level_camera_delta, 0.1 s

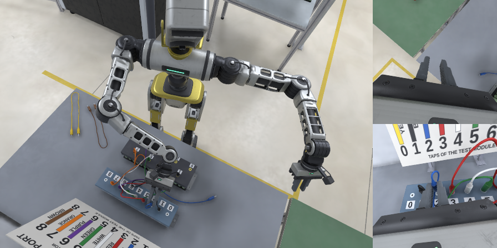R -52 949 118, -30 49 -82, -94 0 34, 12. L 541 875 171, 3 87 -50, -100 0 -5, 26. Base. Camera 1102, 8 89 45, 100 -9 0

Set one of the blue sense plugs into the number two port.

R497482498500495500488 L500501500 B500500500
